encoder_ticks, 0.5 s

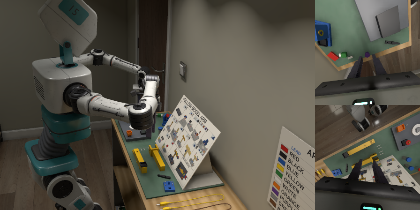R joints 100 70 -91 125 -82 95 -75, 359 -291 956, 0 0 -100, 76 65 0, 40. L joints 93 19 -105 72 86 -82 115, 571 147 858, 10 17 -98, -87 49 0, 38. Torso joints 339. Base. Camera -361 -1463 1706, 50 77 -40, 85 -53 3
3186,2846,1017,3471,1115,3129,1193,40,3105,2261,855,2867,3032,1113,3353,38,339,0,0,2048

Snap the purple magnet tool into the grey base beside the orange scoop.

3186,2846,1017,3470,1114,3129,1193,40,3050,2294,909,2794,3101,1142,3243,38,339,0,0,2048
